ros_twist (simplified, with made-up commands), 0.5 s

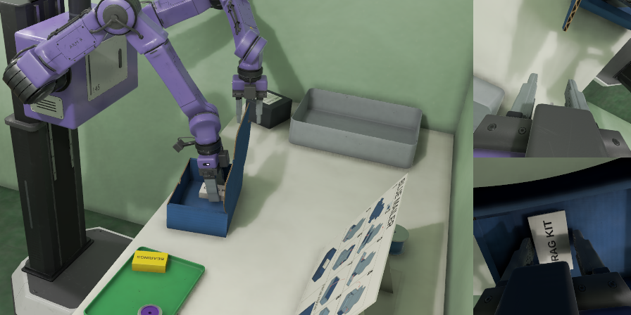R 514 -77 780, 20 5 -98, 22 -97 0, 62. L 519 114 916, 5 1 -100, -92 -39 -5, 44. Base. Camera 1028 -1306 1670, -30 81 -51, 92 39 7

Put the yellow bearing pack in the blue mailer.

right_twist: {linear: {x: 0.000, y: -0.006, z: 0.143}, angular: {x: 0.00, y: 0.00, z: 0.00}}
right_gripper: {position: 0.062}
left_twist: {linear: {x: 0.000, y: 0.000, z: 0.000}, angular: {x: 0.00, y: 0.00, z: 0.00}}
left_gripper: {position: 0.044}
cmd_vel: {linear: {x: 0.000, y: 0.000}, angular: {z: 0.000}}
